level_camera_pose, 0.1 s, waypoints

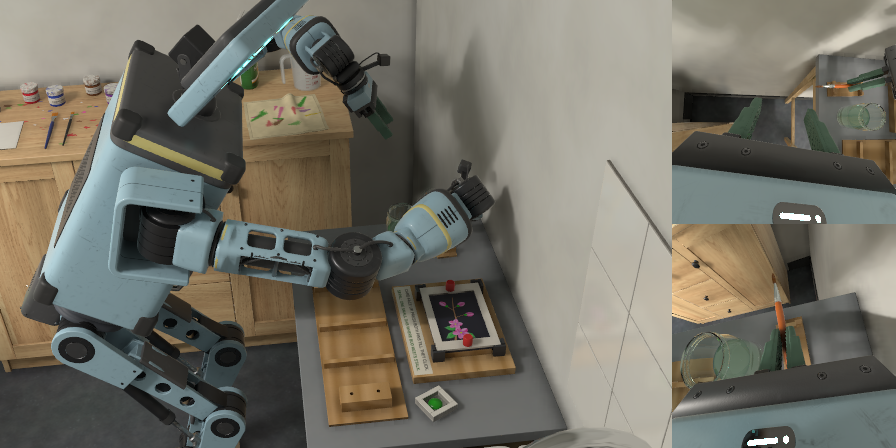R 189 1105 1544, -22 70 68, 98 14 17, 8. L 83 977 1737, 56 83 -5, -7 0 -100, 60. Base. Camera 1160, -2 58 81, 100 4 0
R547776636478570568598514517008 L521744684556583495493500400060 B500500500

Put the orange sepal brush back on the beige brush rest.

R548777636478570568598514517000
